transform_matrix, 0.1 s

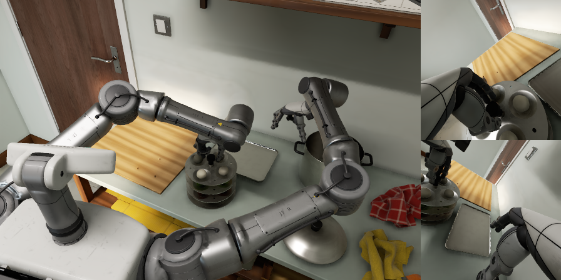R 703 -409 1047, 0 0 -100, 52 85 0, 104, tips 9 -10 133, 25 113 135, 7 113 135, -11 44 71. L 566 -160 998, 0 -1 -100, -25 -97 1, 37, tips 14 -24 134, 25 -77 135, 7 -77 136, -11 -44 71. Base. Camera -237 -385 1768, 74 21 -64, 27 -96 -1
right matrix: -0.853 0.522 0.001 0.703 0.522 0.853 -0.004 -0.409 -0.003 -0.003 -1.000 1.047; gripper: 0.104; thumb: 0.009 -0.010 0.133; index: 0.025 0.113 0.135; middle: 0.007 0.113 0.135; ring: -0.011 0.044 0.071
left matrix: 0.969 -0.246 0.003 0.566 -0.246 -0.969 -0.006 -0.160 0.004 0.006 -1.000 0.998; gripper: 0.037; thumb: 0.014 -0.024 0.134; index: 0.025 -0.077 0.135; middle: 0.007 -0.077 0.136; ring: -0.011 -0.044 0.071
base: 0.000 0.000 0.000

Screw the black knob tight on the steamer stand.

right matrix: -0.853 0.522 0.001 0.703 0.522 0.853 -0.003 -0.409 -0.002 -0.002 -1.000 1.047; middle: 0.007 0.112 0.135
left matrix: 0.988 -0.152 -0.009 0.564 -0.152 -0.988 -0.001 -0.160 -0.009 0.002 -1.000 0.997; ring: -0.011 -0.044 0.070
